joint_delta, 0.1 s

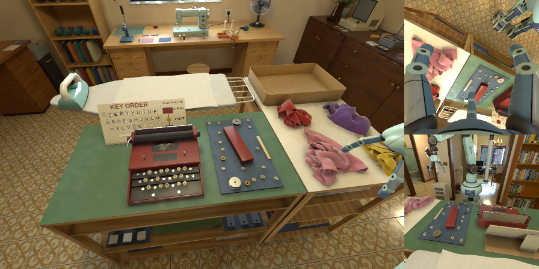R joints 48 6 107 7 63 -141, 281 -307 1105, 0 0 -100, 0 100 0, 142, tips 0 -82 147, 71 41 147, -71 41 147. Torso joints 277. Base. Head -6 46. Camera 54 200 1528, 69 -7 -72, -11 -99 0

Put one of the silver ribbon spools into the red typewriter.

R500497503501499500500 B508492506
